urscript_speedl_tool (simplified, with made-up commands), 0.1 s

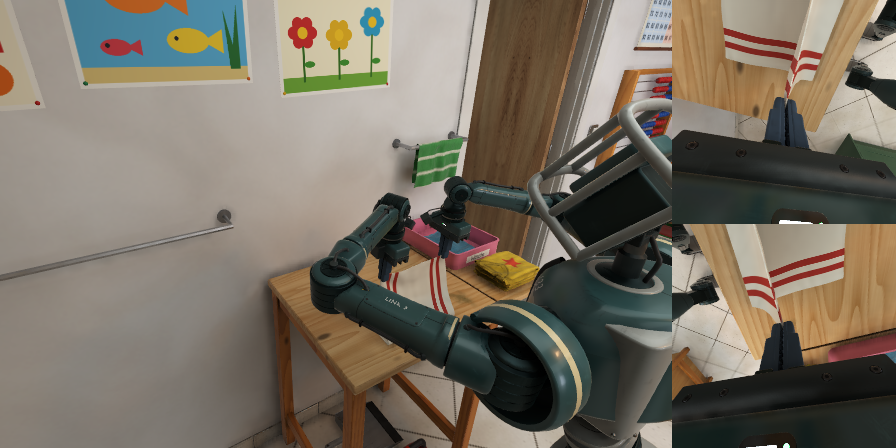R 328 559 979, -3 100 9, -53 -9 84, 2. L 135 560 856, -5 100 9, 53 10 -84, 2. Base. Camera 762, 0 43 90, 100 -1 0

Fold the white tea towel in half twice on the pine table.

right: speedl(in_tool([0.004, 0.114, 0.111, 0.10, 0.01, -0.01]), a=5)
right: rq_move(255)
left: speedl(in_tool([0.001, -0.108, 0.108, -0.07, -0.01, 0.01]), a=5)
left: rq_move(254)
set_base([0.000, 0.000, 0.00])
